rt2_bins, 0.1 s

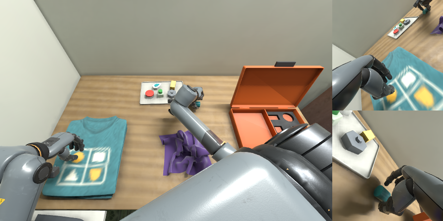R 480 -420 31, -19 -34 -92, 73 -67 10, 28, tips 17 16 123, 26 76 125, 6 44 75, -13 40 67. L 437 165 127, -2 1 -100, -81 58 2, 14, tips 17 -31 124, 25 -62 125, 6 -62 125, -14 -63 121. Base. Camera 114 -34 655, 52 -28 -81, -47 -88 0

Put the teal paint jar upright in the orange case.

0 128 129 128 114 135 128 181 128 128 128 128 128 128 128 128 128 128 128 128 128 128 128 128 128 128 217 128 128 128 128 128 128 128 128 128 128 128 128 128 128 128
